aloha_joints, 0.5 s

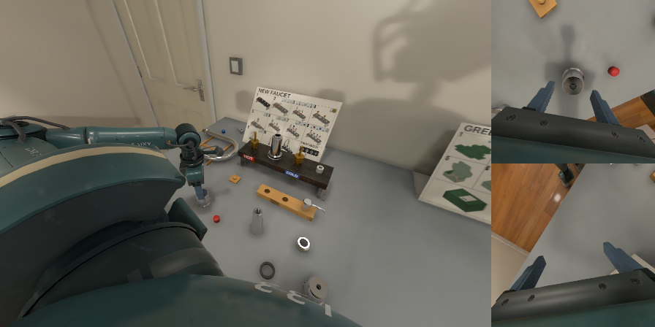R joints 138 55 -112 95 -62 106 -117, 418 -308 394, 0 1 -100, 42 91 1, 110. L joints 94 111 -110 125 -101 77 -15, 244 467 79, 0 0 -100, -51 -86 0, 68. Torso joints 455. Base. Head 47 40. Camera 87 62 532, 52 56 -64, 73 -68 0
[1.640, 1.937, -1.922, 2.179, -1.759, 1.349, -0.265, 0.62, 2.417, 0.963, -1.958, 1.656, -1.074, 1.851, -2.037, 1.00, 0.455, 0.000, 0.000, 0.000, 0.823, 0.700]

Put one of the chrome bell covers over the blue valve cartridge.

[1.632, 1.931, -1.934, 2.169, -1.762, 1.332, -0.262, 0.62, 2.417, 0.964, -1.958, 1.656, -1.074, 1.851, -2.037, 1.00, 0.454, 0.000, 0.000, 0.000, 0.821, 0.699]
